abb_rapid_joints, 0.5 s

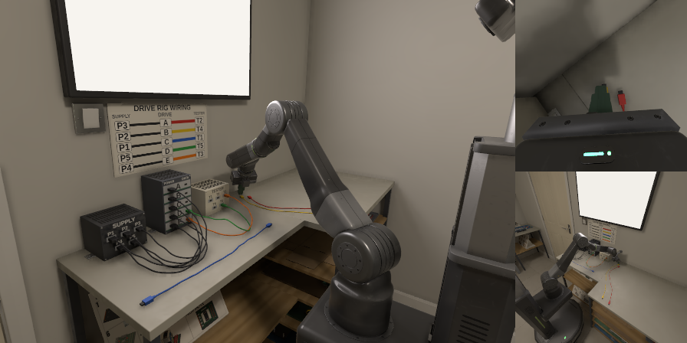R joints 21 54 59 -10 38 19, 725 -345 32, 41 -27 -87, -55 -84 0, 0. Torso joints 330. Base. Camera -85 652 459, 56 -79 -25, -81 -59 2
MoveAbsJ [20.6,53.8,59.3,-10.4,38.0,19.1], vmax, fine, tool0;
g_MoveTo 0.0;
Set_torso [330.4];
Set_base [0.0,0.0,0.0];

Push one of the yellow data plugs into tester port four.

MoveAbsJ [20.9,51.9,61.8,-10.2,37.5,18.8], vmax, fine, tool0;
g_MoveTo 23.0;
Set_base [-0.1,0.0,0.0];
